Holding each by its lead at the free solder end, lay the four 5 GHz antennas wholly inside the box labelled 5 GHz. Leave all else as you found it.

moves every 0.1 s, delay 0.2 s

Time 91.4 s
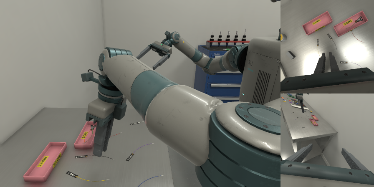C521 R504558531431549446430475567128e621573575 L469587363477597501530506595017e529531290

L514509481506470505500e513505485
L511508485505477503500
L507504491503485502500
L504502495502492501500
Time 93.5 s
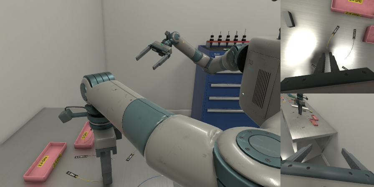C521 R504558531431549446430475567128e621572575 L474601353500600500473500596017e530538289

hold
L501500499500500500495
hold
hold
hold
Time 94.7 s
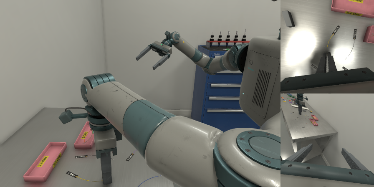C521 R504558531431549446430475567128e621572575 L474602353500600500473500596008e530538289

hold
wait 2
L501496499
L500492499500501501500
L498482500500504505500
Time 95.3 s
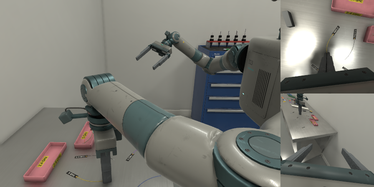C521 R504558531431549446430475567128e621572575 L474602353500600500473500596001e530538289

L495474501500508510500
L491464501500512515500
L489457502499515519500
L487452503498517521500
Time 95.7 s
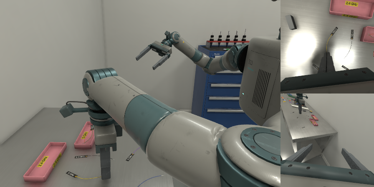C521 R504558531431549446430475567128e621572575 L473597353495600500477499597001e531536288

L487453505497517522500e510480490
L486458509496518521500
L486465514495519518500
L487475517496522511500
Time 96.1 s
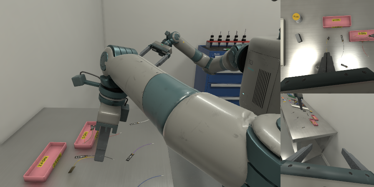C521 R504558531431549446430475567128e621572575 L469582354472596501496498600001e534530283

L489483519497526504500
L490491520497528499500
L490494522498529497500
L490497525498529498500
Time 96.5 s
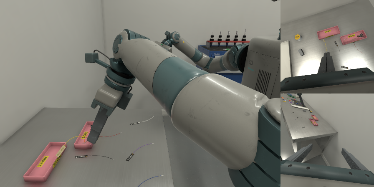C521 R504558531431549446430475567128e621572575 L464572359458591505521504598001e535526284

L490499527499529499500
L490501529499530500500
L490501529500530500500
L490500528500530501500
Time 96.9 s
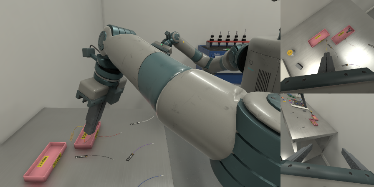C521 R504558531431549446430475567128e621572575 L460571368465592516553506584001e531527288

L490500528501529502500
L490500528501529503500
L490501528502529504500
L490500528502529505500e488506519
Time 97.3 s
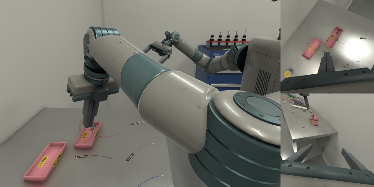C521 R504558531431549446430475567128e621572575 L457572378472592527579506560001e526529294

L490501528503529506500
L491500526503527506500
L491501525504525506500
L493499519503519505500
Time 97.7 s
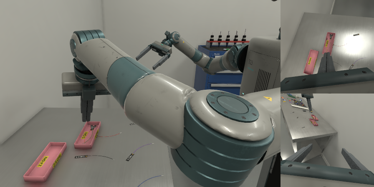C521 R504558531431549446430475567128e621572575 L453572388479590538595509530001e522531301

L496500513502514504500
L499499506
L500499502501503501500
hold
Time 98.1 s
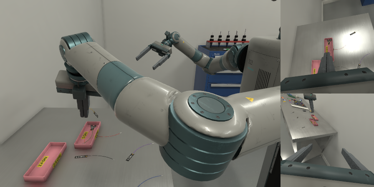C521 R504558531431549446430475567128e621572575 L450572395484588545599514507001e519533306

hold
hold
hold
hold
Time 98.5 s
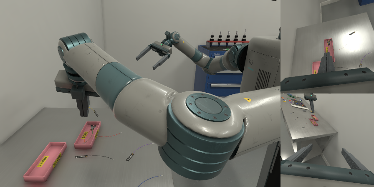C521 R504558531431549446430475567128e621572575 L450572396485587546599515503001e519534307

hold
hold
hold
hold
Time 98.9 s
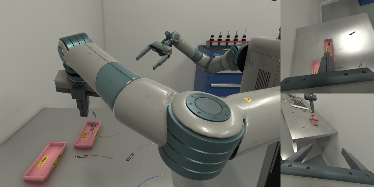C521 R504558531431549446430475567128e621572575 L450572396485587546599515503001e519534307

hold
hold
hold
hold
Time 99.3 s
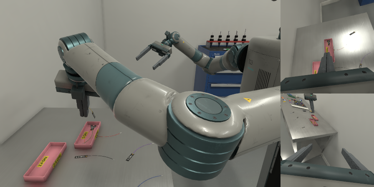C521 R504558531431549446430475567128e621572575 L450572396485587546599515503001e519534307

hold
hold
hold
hold
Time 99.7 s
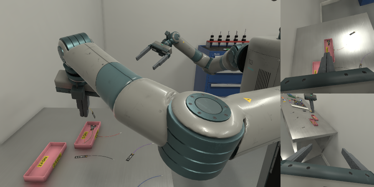C521 R504558531431549446430475567128e621572575 L450572396485587546599515503001e519534307

hold
hold
hold
hold
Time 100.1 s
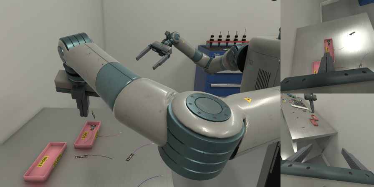C521 R504558531431549446430475567128e621572575 L450572396485587546599515503001e519534307

hold
hold
hold
hold
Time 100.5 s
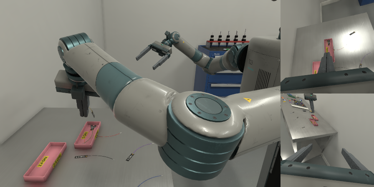C521 R504558531431549446430475567128e621572575 L450572396485587546599515503001e519534307

hold
hold
L501503499
L501508500
L500518501500499500500
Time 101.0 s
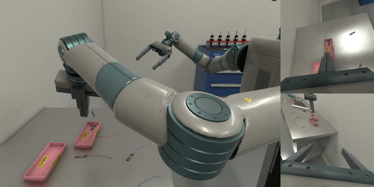C521 R504558531431549446430475567128e621572575 L450572396485587546599515503001e519534307

L499525502500498500500
L498530501499497499500
L498530498497496498500
L497527494493493496500
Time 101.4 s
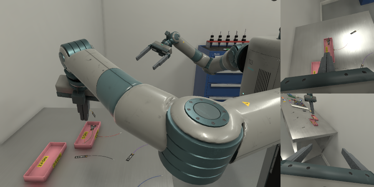C521 R504558531431549446430475567128e621572575 L449577397485587546599515504001e519537307

L498524491490489494500
L498522490487486493500
L500523491486485492500
L501522493485485493500
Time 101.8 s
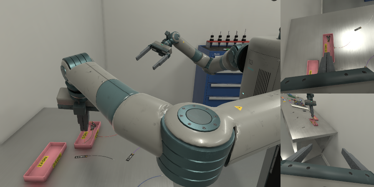C521 R504558531431549446430475567128e621572575 L448588396486591539599511511001e517539310

L501520495486485493500
L502516497488488495500
L502513497491491497500
L502507498495495499500
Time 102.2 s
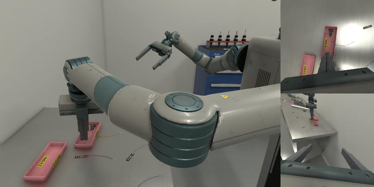C521 R504558531431549446430475567128e621572575 L448595393489597521596505527001e514537318

L501503498
L501500499499499500500
hold
hold
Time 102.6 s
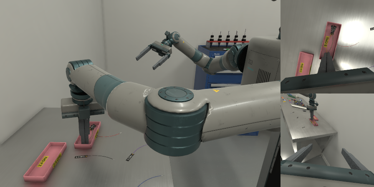C521 R504558531431549446430475567128e621572575 L448599393490599512594505534001e513537322

hold
hold
hold
hold
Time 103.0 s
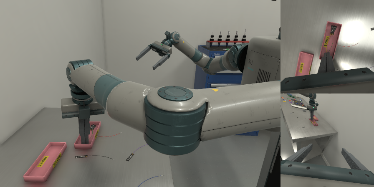C521 R504558531431549446430475567128e621572575 L448599393490599512594505535001e513536322

hold
hold
hold
hold
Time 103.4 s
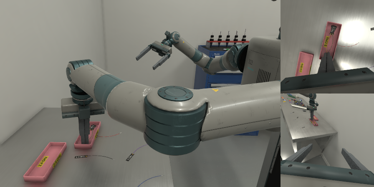C521 R504558531431549446430475567128e621572575 L448599393490599512594505534001e513536322

hold
hold
hold
hold
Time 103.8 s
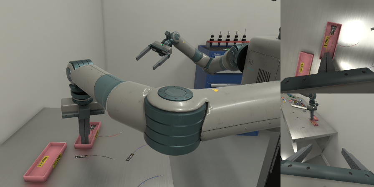C521 R504558531431549446430475567128e621572575 L448599393490599512594505534001e513536322

hold
hold
hold
hold
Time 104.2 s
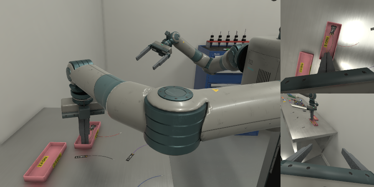C521 R504558531431549446430475567128e621572575 L448599393490599512594505534001e513536322

hold
hold
hold
hold
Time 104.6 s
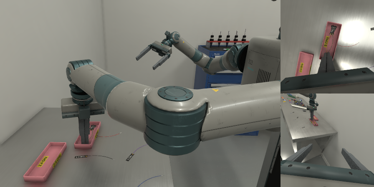C521 R504558531431549446430475567128e621572575 L448599393490599512594505534001e513536322

hold
hold
hold
hold
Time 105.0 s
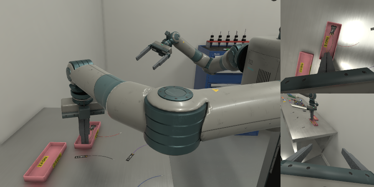C521 R504558531431549446430475567128e621572575 L448599393490599512594505534001e513536322

hold
hold
hold
hold
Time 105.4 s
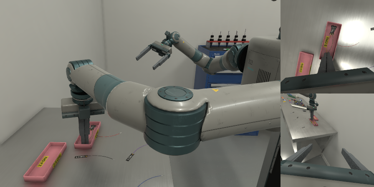C521 R504558531431549446430475567128e621572575 L448599393490599512594505534001e513536322

hold
hold
hold
hold
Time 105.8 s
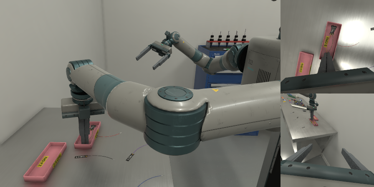C521 R504558531431549446430475567128e621572575 L448599393490599512594505534001e513536322

hold
hold
hold
hold
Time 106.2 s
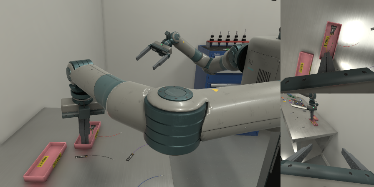C521 R504558531431549446430475567128e621572575 L448599393490599512594505534001e513536322

hold
L501499499500500500509
hold
hold
hold
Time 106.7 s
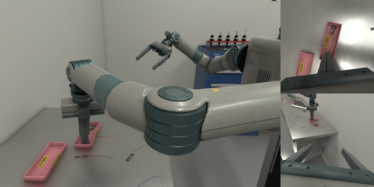C521 R504558531431549446430475567128e621572575 L448599393490599512594505534001e513536322

L501498499
L501494499
L501489499
L502479500
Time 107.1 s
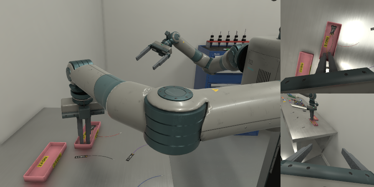C521 R504558531431549446430475567128e621572575 L448599393490599512594505534010e513536322

L504470500501499500507
L513467500501493500500
L524471500500485500500
L538481500500476500500
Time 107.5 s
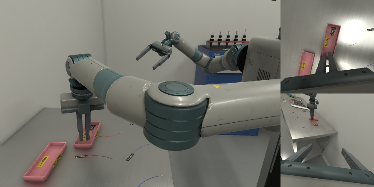C521 R504558531431549446430475567128e621572575 L448594393490599512594505535015e513533322

L548490501501469500500
L555496501501465500500e509493478
L557498501502464501500e508492482
L557499501502464501500
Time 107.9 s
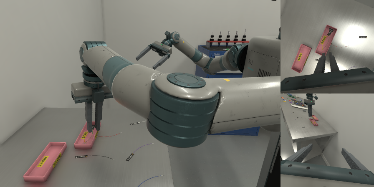C521 R504558531431549446430475567128e621572575 L459586394487599510583505556017e515529317

L557499501503463501500
L557500501503463501500
L557501502504463502500
L556504502504464502500
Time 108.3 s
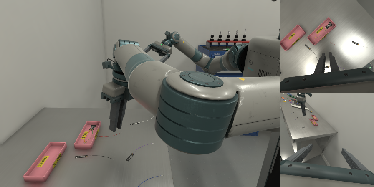C521 R504558531431549446430475567128e621572575 L478586394482598505552505585017e518526310

L555508502505464503500
L551512501504467503500
L545515501504470503500e494505511
L534513500503477502500e495503511
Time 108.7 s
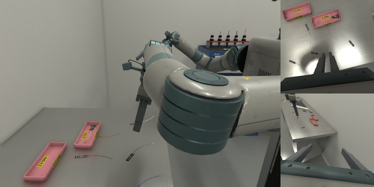C521 R504558531431549446430475567128e621572575 L497586395477597501510501599017e518526309

L523510500503483501500
L513506499
hold
L503500499
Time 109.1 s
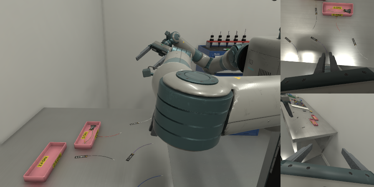C521 R504559531431549446430475567128e621572575 L509591395473596498480497598017e516527313

hold
L501499500500500500500
hold
L500502499501499497500
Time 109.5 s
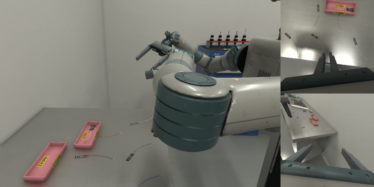C521 R504558531431549446430475567128e621572575 L511592395474596497477496597017e516527313

L499505498501499494500
L498510498502499489500
L497513498502499485500
L497515498502498483500
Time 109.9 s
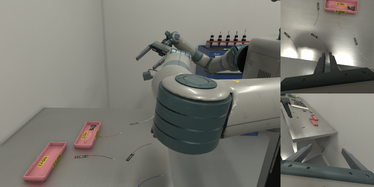C521 R504558531431549446430475567128e621572575 L511593395478597498476497597017e516528313

L497514498502498484500
L498513499502499489500
L499512499
L500510499
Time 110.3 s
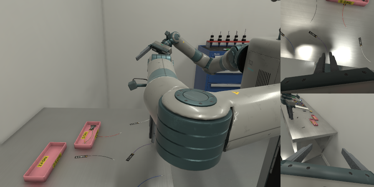C521 R504558531431549446430475567128e621572575 L509598395497600499474500597017e517533311

L501507499500500500500
L501504499
hold
hold
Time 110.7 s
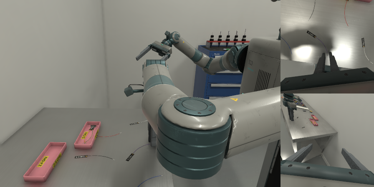C521 R504558531431549446430475567128e621572575 L509602395500600500474500597017e517537310

L501500499500500500495
hold
hold
hold
hold
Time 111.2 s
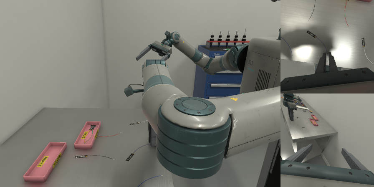C521 R504558531431549446430475567128e621572575 L509602395500600500474500597012e517537310

hold
L501500499500500500497
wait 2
L501500499500500500497
hold
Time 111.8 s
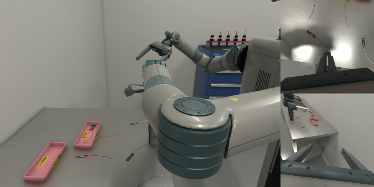C521 R504558531431549446430475567128e621572575 L509602395500600500474500597007e517537310

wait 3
L501497499
L501492499500500501500
L499482497501503504500
L496473495502508508500
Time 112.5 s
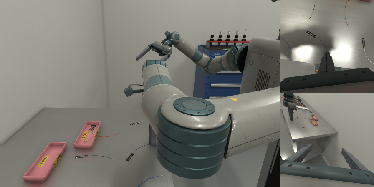C521 R504558531431549446430475567128e621572575 L509602395500600500474500597000e517537310

L494464492502512513500
L492458490502515516500
L490453489501517518500e511469484
L488452490500518519500
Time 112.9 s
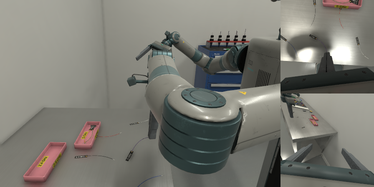C521 R504558531431549446430475567128e621572575 L507592393490599502483496599000e518532308

L483457492499519519500
L479464494499520516500
L475474496499523511500
L472482499498526505500
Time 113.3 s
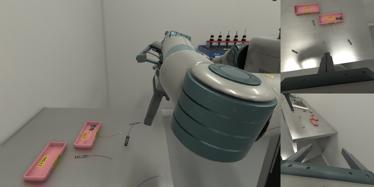C521 R504558531431549446430475567128e621572575 L502577390469595507506495600000e522522302

L469490501498529501500
L466496503498530500500
L463499504498530501500
L462500504499529502500e499509500
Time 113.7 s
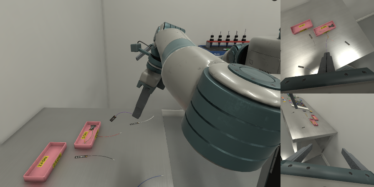C521 R504558531431549446430475567128e621572575 L492571390467593515537498593000e525521297

L462500505500529503500
L462500505500529504500
L462500505500529504500
L462501505501529505500
